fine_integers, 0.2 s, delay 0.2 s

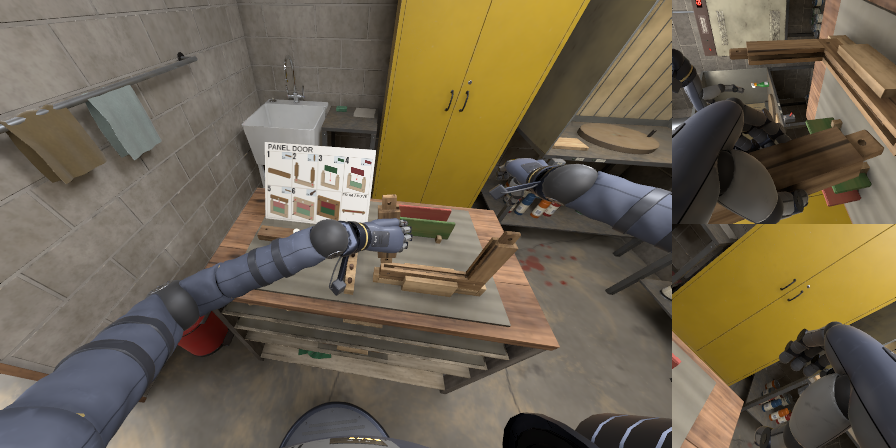R 590 -518 297, 33 -35 -88, 92 -8 38, 68, tips 15 5 124, 21 88 125, 4 88 125, -13 89 122, -27 89 109. L 500 -173 231, 71 -30 -63, 32 94 -10, 42, tips 15 -17 124, 20 -77 125, 4 -72 125, -13 -74 122, -27 -87 110. Base. Head -5 46. Camera 131 -7 677, 69 -6 -72, -9 -100 0
59015,-51801,29690,20037,17239,297,6847,1468,491,12414,2111,8835,12541,385,8841,12529,-1263,8900,12172,-2722,8883,10931,50023,-17335,23059,3133,22486,-2804,4247,1466,-1728,12425,2027,-7711,12506,380,-7239,12479,-1295,-7402,12151,-2738,-8720,10983,0,0,0,-861,8020

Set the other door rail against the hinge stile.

58994,-51804,29699,20037,17242,303,6892,1471,478,12411,2115,8818,12542,390,8876,12522,-1260,8916,12172,-2765,9085,10917,49241,-20037,21500,4769,21320,-2276,2758,1638,-5841,10931,2000,-5222,11904,418,-6188,12175,-1246,-6694,11994,-2733,-8816,10985,-12,0,-1,-847,8027
